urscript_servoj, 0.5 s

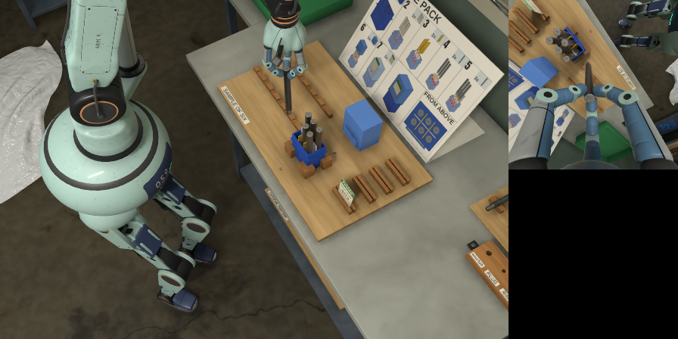R joints -35 7 111 -8 58 -119, 337 222 1076, 0 -5 -100, -93 38 -2, 10, tips 0 -19 146, 9 2 145, -10 3 146. Torso joints 286. Base. Camera 619 -594 2067, -22 47 -86, 94 34 -6
servoj([-0.6144, 0.1266, 1.9339, -0.1340, 1.0163, -2.0703])
rq_move(236)
set_thumb([0.000, -0.019, 0.146])
set_index([0.009, 0.002, 0.145])
set_middle([-0.010, 0.003, 0.146])
set_torso([0.286])
set_base([0.000, 0.000, 0.0000])

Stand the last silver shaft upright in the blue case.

servoj([-0.4955, 0.1177, 1.9438, -0.0777, 0.9714, -2.6097])
rq_move(255)
set_thumb([0.000, -0.006, 0.139])
set_index([-0.005, -0.008, 0.135])
set_middle([0.005, -0.008, 0.135])
